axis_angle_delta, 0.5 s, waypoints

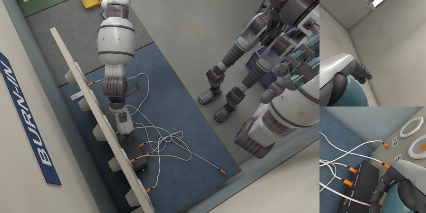R 844 -34 924, 20 -6 -98, 35 94 1, 0, tips 24 47 133, 28 67 136, 9 54 88. L 640 270 1645, 96 -6 -27, -27 2 -96, 119, tips 21 14 152, 30 -130 154, 6 -130 154. Base. Camera 912 285 2021, -23 -27 -94, -79 62 2

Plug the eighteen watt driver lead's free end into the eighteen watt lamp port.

right position: 0.9 -0.1 -0.6; rotation: -0.13 0.70 -0.71 0.7; gripper: 0.0; thumb: 0.1 0.3 -0.1; index: 0.1 -0.3 -0.2; middle: 0.0 0.0 0.0
left position: 0.0 0.0 0.0; thumb: 0.0 0.0 0.0; index: 0.0 0.0 0.0; middle: 0.0 0.0 0.0
base: 0.0 0.0 0.0
